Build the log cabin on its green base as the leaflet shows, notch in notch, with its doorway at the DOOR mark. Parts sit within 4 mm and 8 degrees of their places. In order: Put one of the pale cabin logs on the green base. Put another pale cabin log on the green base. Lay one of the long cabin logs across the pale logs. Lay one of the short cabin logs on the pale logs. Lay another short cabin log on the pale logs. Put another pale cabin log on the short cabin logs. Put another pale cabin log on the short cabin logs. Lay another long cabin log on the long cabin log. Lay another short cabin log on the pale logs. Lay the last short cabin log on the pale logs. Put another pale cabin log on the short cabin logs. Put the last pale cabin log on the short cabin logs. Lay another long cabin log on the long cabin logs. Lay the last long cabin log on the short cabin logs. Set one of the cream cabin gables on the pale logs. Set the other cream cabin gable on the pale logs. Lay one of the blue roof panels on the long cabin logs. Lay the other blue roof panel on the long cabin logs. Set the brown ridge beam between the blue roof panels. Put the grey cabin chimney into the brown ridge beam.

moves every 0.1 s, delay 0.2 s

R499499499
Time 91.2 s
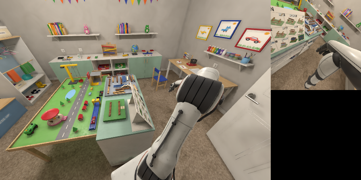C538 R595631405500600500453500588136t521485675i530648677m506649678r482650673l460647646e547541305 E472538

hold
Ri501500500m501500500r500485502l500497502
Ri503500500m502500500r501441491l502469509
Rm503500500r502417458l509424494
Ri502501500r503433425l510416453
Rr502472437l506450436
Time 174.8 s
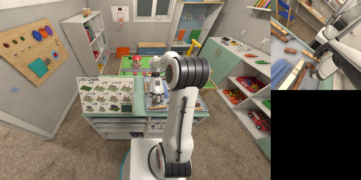C548 R546652368500600500508501400064t521524677i534609678m509609678r486557594l470555585e538541309 E500548

Rt500511500i500489500m500489500
Rt500512500i500488500m500488500
Rt500512500i500488500m500487500
Rt500511500i500488500m500487500
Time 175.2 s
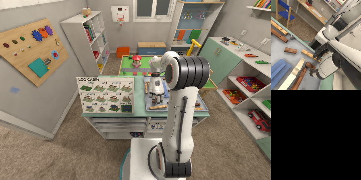C548 R546652368500600500508500400048t521532677i534600678m509600678r486557594l470555585e538541309 E500548

Rt500511500i500488500m500487500
Rt500511500i500494500m500494500
Rt500505500i500494500m500496500
Rt500501499i500498499m500498499
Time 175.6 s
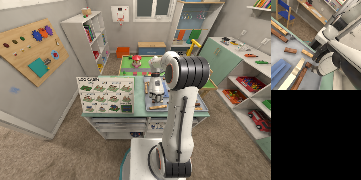C548 R546652368500600500508500400017t521546677i534585678m509584678r486557594l470555585e538541309 E500548

Rt500504498i499496499m500496498r500500498l500501499
Rt500502500i500499500m500499500r499500500
hold
Rr500500501l500500501
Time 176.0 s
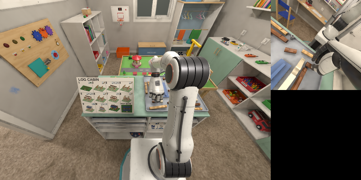C548 R546652368500600500508500400008t522552676i534581677m509580677r486557593l470556584e538541309 E500548

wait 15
R500503499
R499512500499500501500
R498518500
R498518499
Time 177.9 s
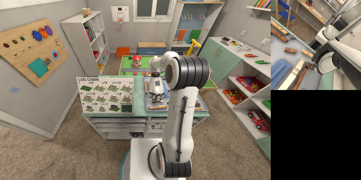C548 R546652368500600501508501400008t521552677i534581678m509581678r486557594l469556585e538541309 E500548

R496512496
R492505492
R488500490
R487501490
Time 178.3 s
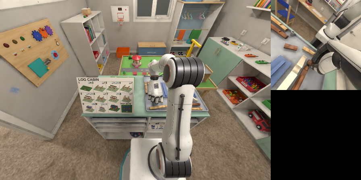C548 R544660368499600499507499400008t522552677i534581678m509581678r486557594l469556585e538543312 E500548

R490501492
Rt498501500i499500500
hold
hold
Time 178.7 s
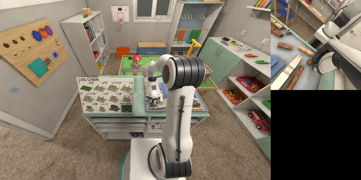C548 R540660365500600500508500400009t522551677i534581678m509581678r486557594l469556585e536541310 E500548

R500489498500499500500t498495499i500505500m499505499
R500479496500497500500t498488499i500512500m499512499
R500480490500492500500t500484500i500515500m500516500
R500489484500487500500t501483500i500516500m500516501
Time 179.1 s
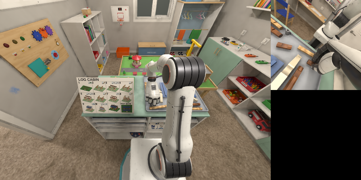C548 R539658364499600500508500400010t521551677i533582678m509582678r486557594l469556585e536541308 E500548

R501495481500483499500t501484500i500516500m500515500
R500498480499482499500m500511500
R500499480499483500500t500494500
R500499480500483500500
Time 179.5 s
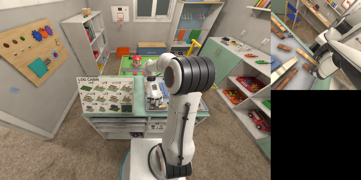C548 R539653359499600500526501404052t521530676i533603678m509603678r486557594l469556585e534536300 E500548

R501499481500482500500
R501499482499482499500
R500500486499483499500
R500500491500483500500
